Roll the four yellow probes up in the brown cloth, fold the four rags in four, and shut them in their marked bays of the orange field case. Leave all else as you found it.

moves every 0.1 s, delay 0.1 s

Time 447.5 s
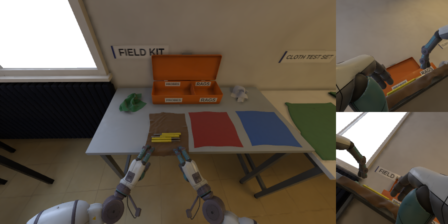C545 R515659321464550579479413545082t521507653i530609655m505610655e621634188 L474659321537550578479587455082t521493653i530390655m506390654e351612224 E500545

hold
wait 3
R500500501i500499500m500499500 Li500499500
R500500502 L500500501t500497500i500502500m500501500
R500500503 L500500503t500499500i500501500
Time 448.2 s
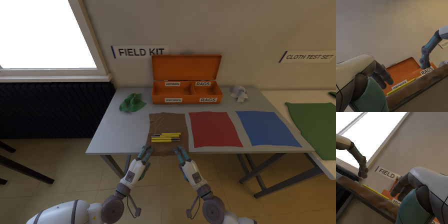C545 R515659321464550578479414546082t521507653i530609655m505610655e621634188 L474659322537550578478586455082t521493653i530390655m506390654e350612224 E500545

R500500504 L500500504t500497500i500502500m500502500
R500501505t500501500 L500500504t500501500i500499500m500501500
R500501505 L500500504i501500500
R500500504 L500501504
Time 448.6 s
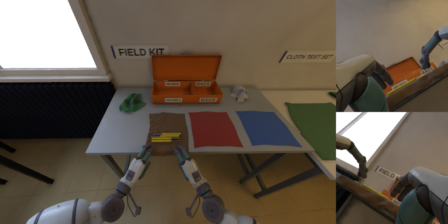C545 R515659323464550578479414546082t521507653i530609655m505609655e620635189 L474659323537550578478586455079t521491653i530391655m506391654e351612224 E500545

R500499504i500499500m500499500 L500501504i500501500m500501500
R500500504i499500500m501500500 L500501504t500499500
R500500504i500499500m500499500 L500500504t500497500i499502500
R500501504i500501500 L500500504t500501500i500499500
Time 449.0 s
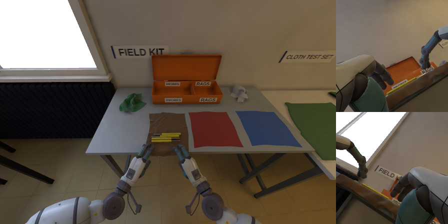C545 R514659325464550578479414546081t521507653i530608655m506609655e620636190 L474660325537550578478586455080t521492653i530392655m506392654e351613225 E500545

R500500504t501505500i500498500m500499500 L500500503t500499500i500501500m500501500
R500500504t500502500m500499500 L500500503t500495500i500504500m500503500
R500500504i500499500 L500500504t500499500i500501500m500501500
R500500504i500499500m500499500 L500501504t500501500
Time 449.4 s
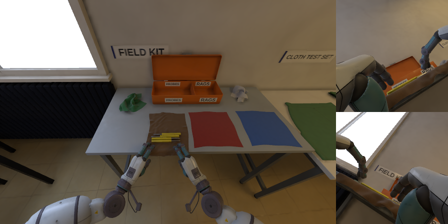C545 R514659326464550578479414546077t521510653i530607655m506608655e619636191 L474660326537550578478586455076t521490654i530393655m506393654e351613226 E500545

R500500504e498502501 L500501504i500499500
R500500504m500499500e498502502 L500500504t500501500
R500500504e499501502 L500500504i500501500
R500500504t500501500e499501503 L500500504t500499500i500502500m500502500
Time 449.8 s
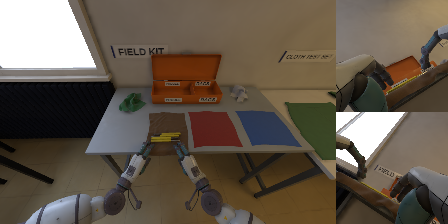C545 R514659328464550578479414546077t521509653i530606655m506607655e619637192 L474660328537550578479586455076t521490654i530393655m506393654e352613226 E500545

R501500504t500505500i500498500m500499500e499501502 L500500504500499500500t500498500i500501500m500501500
R501500504t500502500m500498500e499501502 L500500503t500501500i500499500
R501499502t500505500i500495500m500495500e500501501 L499499501t500498500i500503500m500503500
R501498500t500505500i500495500m500495500e500500499 L498498499t500495500i500504500m500505500
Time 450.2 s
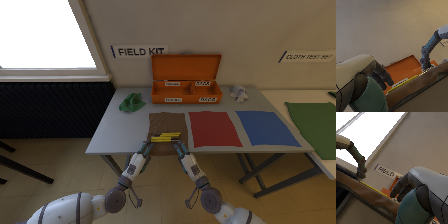C545 R515659329464550578479414546072t521512653i530605655m506606655e618637193 L474660329536550578479586454075t521490654i530394655m506395654e352614227 E500545

R501498498i500495500m500495500e501499497 L499498498t500491500i500504500m500505500
R500497497t500504500i500495500m500495500e501498497 L499497497t500495500i500505500m500505500
R500498496t500504500i500495500m500495500e501498497 L500498497t500497500i500505500m500505500
R501497497i500495500m500494500e501498497 L499497497t500497500i500505500m500505500
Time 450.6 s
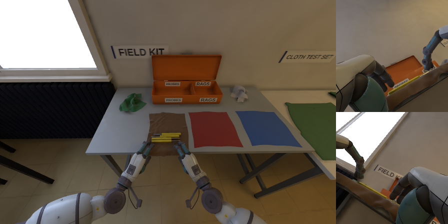C545 R515658329464550578479414546061t521517653i530599655m506599655e618637192 L474659329536550578479586454063t521483654i530399655m506400654e352613227 E500545

R501498497t500504500i500496500m500495500e501499497 L500498497i500505500m500505500
R500498496i500495500m500495500e501499497 L499498496t500496500i500505500m500505500
R500498496t500504500e501499497 L500498496t500496500i500505500m500504500
R500497497t500504500i500496500m500496500e501498497 L499497497t500496500i500506500m500505500
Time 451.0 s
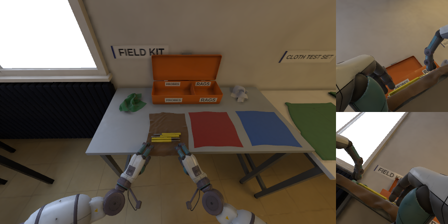C545 R515658327464550578479414546050t521522653i530593655m506593655e619636191 L473658327536550578479586454053t522480654i530406655m506407654e351613226 E500545

R501498497t500504500e501498497 L499499497t500496500
R501498497t500504500i500496500m500495500e502498497 L499498497t500495500i500505500m500505500
R501498496t500504500i500496500e502499497 L500498497t500495500
R500497497t500504500i500495500m500495500e501499497 L499497497t500495500i500505500m500505500
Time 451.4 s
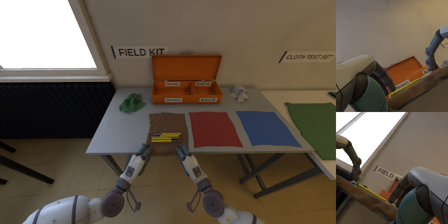C545 R515657326464550578479414546041t522526653i529588655m506588655e619636189 L473657326536550578479586454042t522475654i530412655m506412654e350612225 E500545

R501497498t500504500i500496500m500496500e500499497 L499497497t500495500i500504500m500504500
R501496498t500504500i500495500m500495500e500498497 L499496498t500494500i500505500m500505500
R501497498500499500500t500504500i500495500m500496500e501499497 L500497498t500494500i500504500m500504500
R501496498t500504500i500494500m500495500e501499497 L499496498t500494500i500506500m500505500
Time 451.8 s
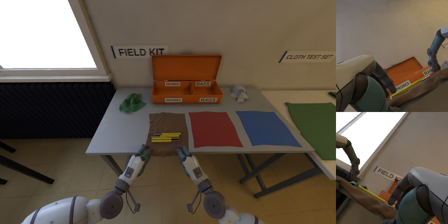C545 R516655325464550578479414546029t522531653i529581655m506581655e620635188 L473656325536550578479586454028t522467654i529419655m506419654e350611225 E500545

R501497498t499504500m500495500e501499497 L499497498t500494500m500505500
R500497498t499504500e500499498 L499497499t500497499i500503499m500501500
Rt500505500e500499499 Lt500492498i500506498m500503499
R500499499t500501500i500498500 L500499500t499499500i500501500m500501500
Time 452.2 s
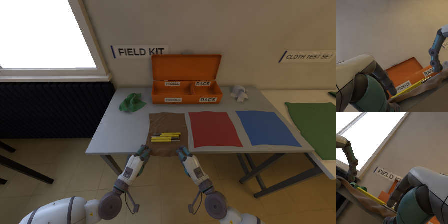C545 R516654324463550578479414545020t521536653i529577655m506576655e620635187 L472655324536550578479586454017t522461653i529424655m506423654e349610224 E500545

Rt501505499i500495499m500497499
R500500500t500502500i501500500m500500499 Lt500501500i500499500
Rm500501500 Lt501494498i500504499m500502499
Rt500501500i500501500m500500501 Lt501488497i500507498m500504499
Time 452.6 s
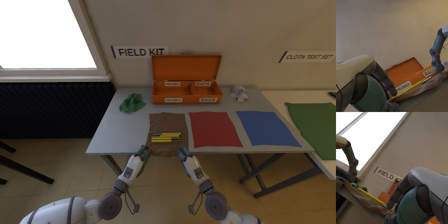C545 R516654324463550578479414546013t522540653i530573654m506574654e620635187 L472654324536550578479586454014t521460653i529425654m506424654e349610224 E500545

R500499500i500498499m500499500 L500499500t500501501i500498501m500501500
R500498500t500506499i500495499m500498499 L500498500t499502502i500499502m500502501
R500498500t500502500i500498500m500497499 L500498500t499500500i500501500m500501500
R500498500t500503501i500498501m500496501 L500498500t501489496i500509497m500504498
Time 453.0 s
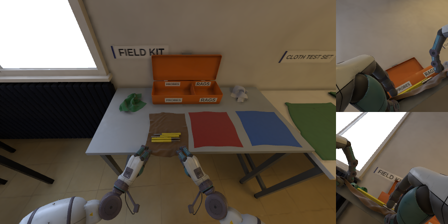C545 R516654324463550578479414546011t522542653i530573654m506574654e620635187 L472654324536550578479586454009t522456653i529427655m506427654e349610224 E500545

R500497500t499500500i500501500m500501500 L500498500t502483495i500512496m500506498
Rt500506498i500496499m500499499 L500498500
R500498500t500502500i500497500m500497500 L500498500
R500498500t500502501 L500498500t501489496i500510497m500502500
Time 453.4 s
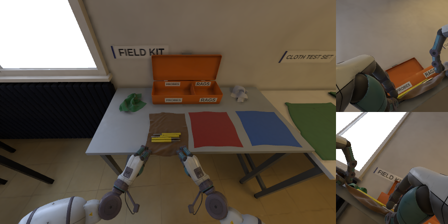C545 R516653324463550578479414546006t521545653i530571654m506572654e619635186 L472653324536550578479586454000t522449651i530431654m506432653e349610224 E500545

Rt500501501i500497501m500496501 Lt501488496m500502500
Rt500504500i500496500m500495500 Lm500502499
Rt500505500i500494500m500495500 Li499511496m500502499
Rt500505500i500494500m500494500 Lt502488496
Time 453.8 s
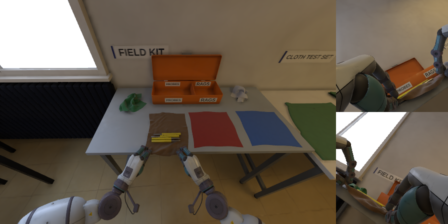C545 R516652324463550578479414546000t522548653i530567655m506567655e619635186 L472653324536550578479586454000t521448651i531431654m506434653e349609224 E500545

Rt500505500i500494499m500495500
Rt500505499m500498499 Lm500502500
Rt501513496i499491497m500496498
Rt502520493i499487495m501493496 Li499512496
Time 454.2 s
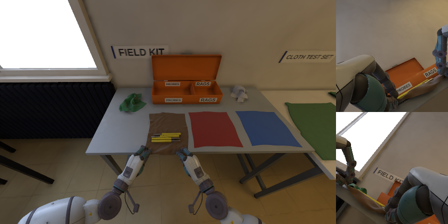C545 R516652324463550578479414546000t521549654i530563655m506563656e619635186 L472653324536550578479586454000t521448652i530431654m506435652e348609224 E500545

Rt502522492i499486494 Lt502487495
Lm500502499
Li499512495
Rm500492496
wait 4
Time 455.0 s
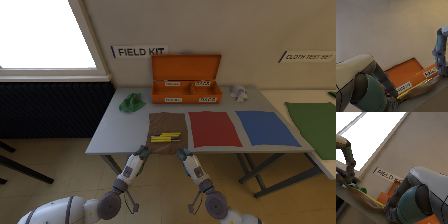C545 R516652324463550578479414546000t519551654i531560654m505564655e619635186 L472653324536550578479586454000t521448652i530432655m506436653e348609224 E500545

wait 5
R500499501499500500500 L500499500499500500500
R501498502497500500500 L500497501498500500500
R501496503495501500500e484507487 L499495502495500500500
R500493502494501500500 L499494503493500500500
R500489503493500500500 L499493503491501500500
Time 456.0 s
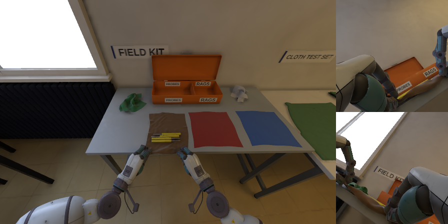C545 R516652325463553576479415549000t519551654i531560654m505564655e615637183 L472652325536553577479585452000t521448652i530432655m506436653e348608225 E500545

R501490504492500500500e535486532 L500493504491500500500
R503491505490500500500e545479545 L500492504490500500500
R502493505489500500500 L500492505489500500500
R502490505489500500500 L499490505489501500500
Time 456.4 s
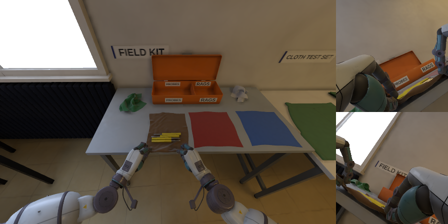C545 R517648326463563568479423560000t519551654i531560654m505564655e628630197 L472649326536563568479577440000t521448652i530432655m506436653e345603227 E500545

R501491505489500500500 L499491504489501500500
R502491505489500500500 L498490505489500500500
R502491506489500499500 L499491505489500500500
R502492507488500499500 L500492506489500500500
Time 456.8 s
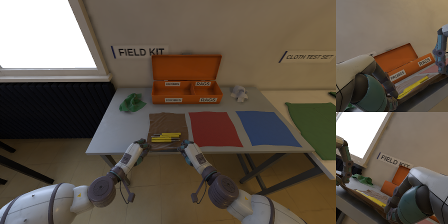C545 R517645328463572559479432570000t519551654i531560654m505564655e637625209 L472646327537572559479568430000t521448652i530432655m506436653e343600231 E500545

R501492507488500500500 L500493507489500500500
R500493508489500500500 L499493508489500500500e495484520
R501493508489500500500 L499493508489500500500e496483520
R501493509489500500500 L499493508488501500500e497484519
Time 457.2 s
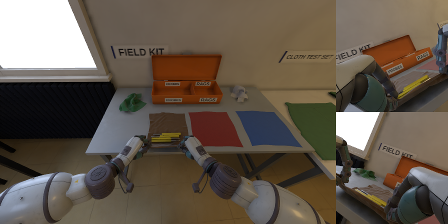C545 R517643330464580547479444580000t519551654i531560654m505564656e642618223 L472643330537580547479557420000t521448652i530432655m506436653e341595237 E500545

R501493509489500500500 L500493507488501500500e498486517
R500494508489500500500 L500494507489500501500
R501492509489500500500 L499493508489500501500
R501494509488500500500 L499495508488500500500
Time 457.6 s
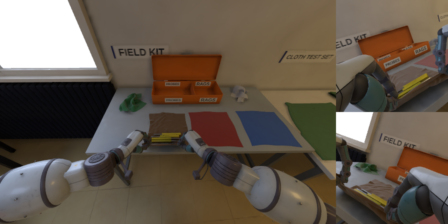C545 R517641333463587534479457588000t519552654i531560654m505564656e644614235 L472641332537586534479543412000t521448652i530432655m506436653e341589245 E500545

R501494510489500500500 L499495509489501500500
R500495510489500500500 L500495509489501500500
R500495510489500500500 L499496510489500500500
R501496511489500500500 L499497510488500500500
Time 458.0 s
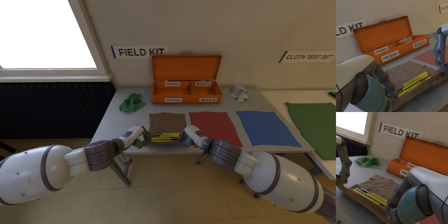C545 R517639335463591520479471593000t519552654i531560654m505564656e645610245 L472639335537591520478529407000t521448652i530432655m506436653e341585251 E500545

R501497511489500500500 L499498510489500501500
R501498511489500499500 L500498510489500501500
R501498511489500499500 L500498510489500500500
R501498511489500500500 L499498511489500500500e504490518
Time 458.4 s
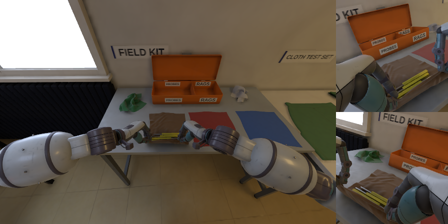C545 R517638339464593504479488597000t519552654i531560654m505564656e643606256 L472638339537593504479512403000t521448652i530432655m506436653e343582260 E500545

R501498511489500500500 L499498511489500500500
R500498511489500500500 L499499510489500500500
R500499512489500500500 L499499510489500500500
R501500512489501500500 L499500511489500500500
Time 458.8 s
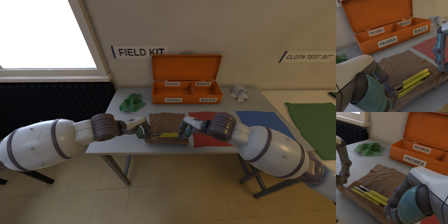C545 R517637342463593491479501598000t519552654i531560654m505564656e641605261 L472638342537592491479499402000t521448652i530432655m506436653e344579265 E500545

R501501512489501500500 L500501512489500501500
R501502512489500500500e492495519 L500502512489501501500
R501503513489500500500 L499502512489501500500
R501503513489500500500 L499502511489500500500
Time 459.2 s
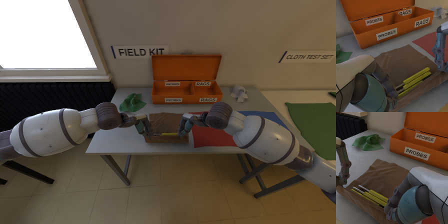C545 R517637346463590476479517596000t519552654i531560654m505564656e638604269 L472638346537590477479484404000t521448652i530432655m506436653e347578272 E500545

R500503512489500499500 L499503511489500500500
R500502512489500499500 L500503511489500500500
R501504512489500500500 L500503512489500500500
R501504513490500500500 L499503513489500501500
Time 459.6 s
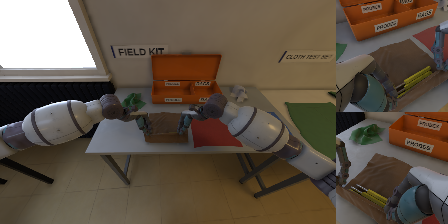C545 R517638350464585462479532592000t519552654i531560654m505564656e634603276 L472639350537585462478469408000t521448652i530432655m506436653e351579278 E500545

R501505513490500500500 L500504512489500501500e512499517
R500505513490501500500 L500506512489500500500
R501507512490501499500 L499506513490500500500
R501508512490500499500 L499508512491500500500
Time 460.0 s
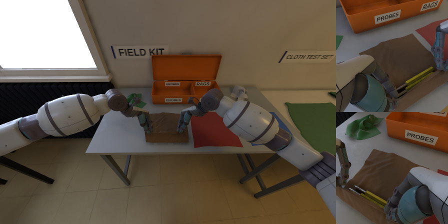C545 R517640354463578450479545587000t519552654i531560654m505564656e629604282 L472640354537578450478454414000t521448652i530432655m506436653e356579285 E500545

R501507512491500499500 L499507512491500501500
R501508512491500500500 L499508512491500501500
R501508511491500500500 L500507512491500500500
R501507511492500500500 L500507511492500500500
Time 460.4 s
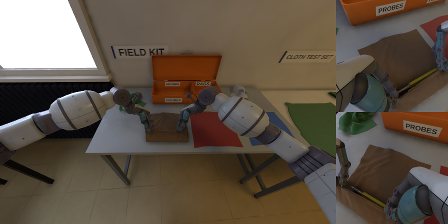C545 R517643359463571440479557579000t519552653i531560654m505564656e623604287 L472643358537571439479443421000t521448652i530432655m506436653e362581290 E500545

R500506509494500499500 L499505509494500500500
R500505507495500499500t504519493 L499504507495500500500
R500504504497500500500 L499503505497500500500
R501501503498500500500
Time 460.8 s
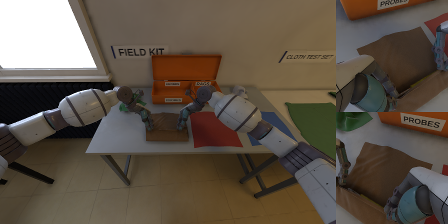C545 R517645362463564432479565573000t519552653i531561654m505564656e618605292 L472646362537563432478435427000t521448652i530432655m506436653e368583295 E500545

hold
L500500500500500501500
hold
hold
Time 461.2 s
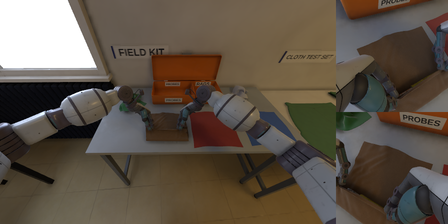C545 R517645363463563431479566572000t519552653i531561654m505564656e617605292 L472646362537563432479434428000t521448652i530432655m506436653e368583295 E500545

hold
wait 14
R500500501 L500500501
hold
R500500503 L500500503
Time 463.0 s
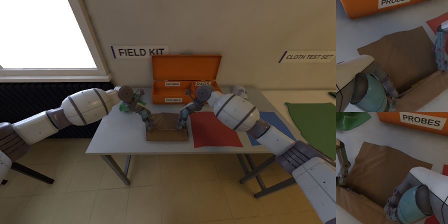C545 R517645363463563431479566572000t519552653i531561654m505564656e617605292 L472646363537563432479434428000t521448652i530432655m506436653e368583296 E500545

R501500504 L499500504
R501500505 L499500505
R500500505 L500500505
R500500505 L500500505
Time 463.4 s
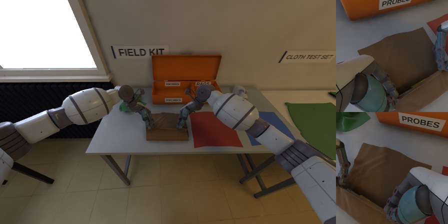C545 R517645364463563431479566572000t519552653i531561654m505564656e616604293 L472646364537563432479434428000t521448652i530432655m506436653e369583296 E500545

R500500505 L500500506
R500500505 L499500506
R500500506 L500500506
R501501506 L500501505
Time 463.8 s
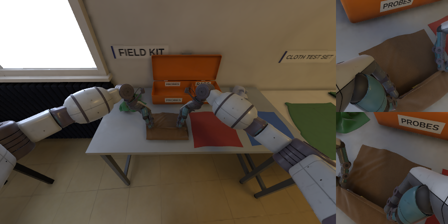C545 R517645367463563431479566572000t519552653i531561654m505564656e615604294 L472646367537563432479434428000t521448652i530432655m506436653e370583297 E500545

R501502505 L500502505
R500503504 L500504504
R500504503 L500504503
R500505503 L499505502e501499502
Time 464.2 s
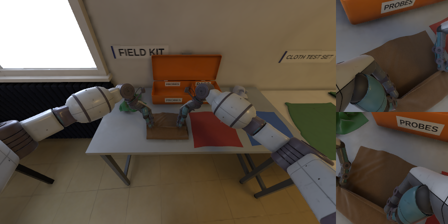C545 R517646368463563431479566572000t519552653i531561654m505564656e614604295 L472647368537563432479434428000t521448652i530432655m506436653e371584298 E500545

R500505503 L499505502
R500504503 L499505503
R501504503 L500505503
R501503503 L500503504
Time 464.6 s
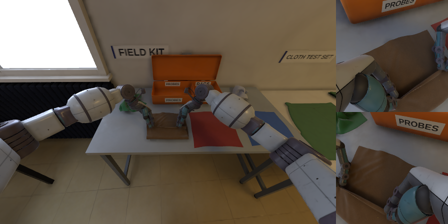C545 R517648370463563431479566572000t519552653i531561654m505564656e613605296 L472649370537563432479434428000t521448652i530432655m506436653e372584299 E500545

R500502503 L500502503
R500500500 L500500500
L500501498
R501501499
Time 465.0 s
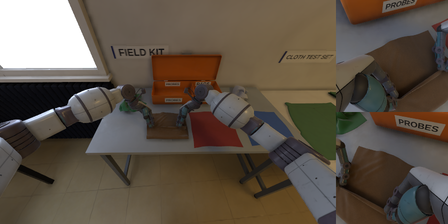C545 R517648370463563431479566572000t519552653i531561654m505564656e612605296 L472649370537563432479434428000t521448652i530432655m506436652e373584300 E500545

hold
hold
L500501500
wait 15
R501500499t504517494i498490496m501493496 L500500499t502488496i499511496
Rt503511496i499495498m501496497 L499500498t502495499i500506498m500498501
R501499498t502500499i499503500m501502498 L499499498t501505501i500499500m500493502
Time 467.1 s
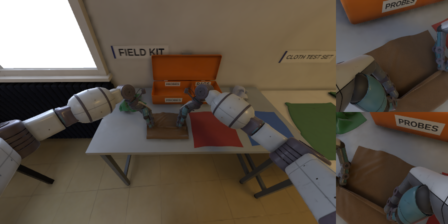C545 R517648370463563432479566572000t520552653i531561654m505564656e613605296 L472649370537564432479434427000t521448652i530431655m506436653e373584299 E500545

R500498498t502500500m501500499 L499499498t501506501i500499500m500494502
R500498498t502496500i500507500m501503499 L499498499t500510501i500495500m500490502
R500498499t503497500i499503500m500501499 L499499499t500504501i500498500m500494502
R500498499t502494500i499505500m500504499 L500499499t500504500i500496500m500491501
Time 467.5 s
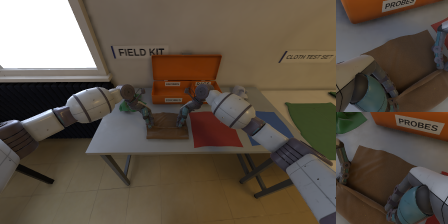C545 R517647369463563432479566572000t521550653i531567654m506567655e613605295 L472648369537564432479434427007t521456653i530428655m506430654e372584299 E500545

R500498499t500498500i499502500m500502500 L500499498t500501500i500498500
R500499499t500496500i500505500m500505500 Lt500504500i500495500m500489501
R501499499t500494500i500507500m500507500 L499500499m500490501
Rt500493500i500507500m500507500 L500500499m500491502
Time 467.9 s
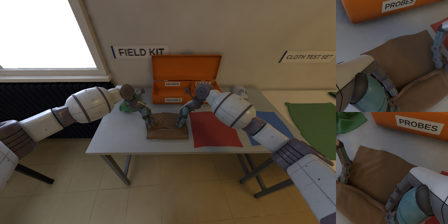C545 R518647369463563432479566572005t522545653i530571654m506571654e614604295 L472647368537564432479434427014t521459653i530424655m506424653e371583299 E500545

Lm499492502
hold
Rm500502501 Lm499494502
Rm500503501
Lm499494503
L500502501m499495503
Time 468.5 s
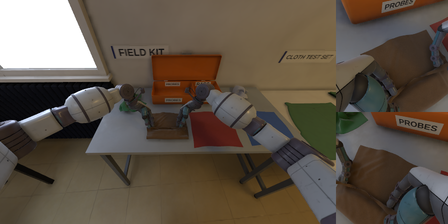C545 R518646368463563432479566572017t522539653i530577654m506576654e614604295 L471647368537564432479435427018t521461653i530423655m506421654e371583298 E500545

R500500502m499503501 L499502503
R501500505t500499500i500501500m499504501 L499502505t500501500i500499500
R501499508 L499501507m500495501
R502499510t500498500i500502500m500504501 L498500510t500502500i500499500m500494501
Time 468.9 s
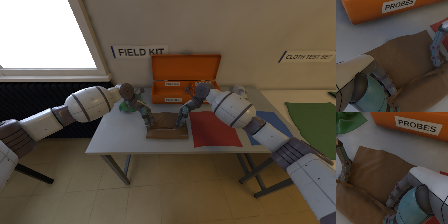C545 R518646370463563432479566572018t522539653i530577654m506577654e614604296 L471647369537564432479435427019t521461653i530422655m506422655e371583299 E500545

R502498512m500504501 L497498512
R503496512t500498500i500502500m500504501 L497497513t500502500i500498500m500494500
R503494512 L497495512i500499500
R503492510t500498500i500502500m500501499 L498492510t500502500i500498500m500496500
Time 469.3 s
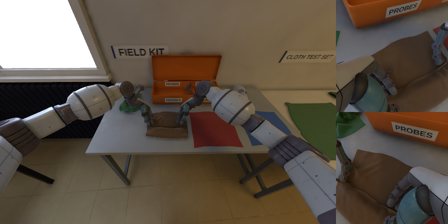C545 R519645374463563431479566572023t521537653i530579654m505582655e612603298 L470646374537563432479434428024t521463653i530421655m506417655e373583300 E500545

R503490507m500499499 L497490508m500499500
R503489505t500498500i500502500m500500499 L497489506t501502500i500498500m500502499
R504489504 L497489504m500503499
R503489504t500498500i500502500m500501500 L497489504t500502500i500498500
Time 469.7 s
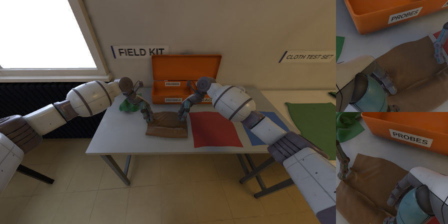C545 R520641377463563431479566572026t521535653i530581654m505582654e611601300 L469642377537563432479434428027t521465653i530419655m506416655e374582302 E500545

R503491504 L497490504
R502493503m500501500 L498492503
R501495502 L498495502
R501496501 L499497501
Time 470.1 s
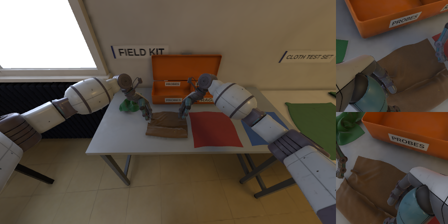C545 R521637378463563431479566572029t521533653i530583654m505583654e611599301 L468638378537563432479434428029t521467653i530417655m506417654e374580303 E500545

hold
hold
hold
R500499498502500499500t500499500 L500499498501501500500t500501500i500499500m500499500
R500498496504499499500t500498500i500502500m500502500 L499498496504501500500
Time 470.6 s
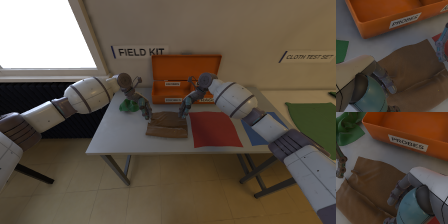C545 R521636378463563431479566572029t521533653i530583654m505583654e611599301 L468638378537563432479434428029t521467653i530417655m506417654e374580303 E500545

R501496492507499499500 L499496492507501501500t500502500i500498500m500498500e487493492
R502495490510498498500t500498500 L498494489510502502500
R503493486513498497500t500498500i500502500m500502500 L498492486512502503500t500502500i500498500m500498500
R503493484514497497500 L498493484514502503500
